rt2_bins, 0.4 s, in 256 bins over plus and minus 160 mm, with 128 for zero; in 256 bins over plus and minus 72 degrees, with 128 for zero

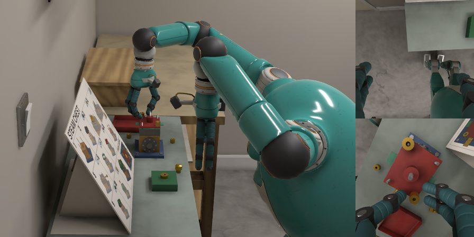R 501 -178 120, 0 0 -100, 76 65 -1, 25, tips 0 -21 145, 12 20 146, -12 21 146. L 315 309 221, 0 -1 -100, 0 -100 1, 126, tips 0 75 145, 12 -74 147, -12 -74 147. Camera 350 1574 792, 2 -93 -36, -100 -4 4

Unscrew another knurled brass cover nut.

0 146 123 128 128 128 128 203 128 129 128 128 131 129 128 128 128 128 128 128 128 128 128 0 128 128 128 128 128 128 128 128 128
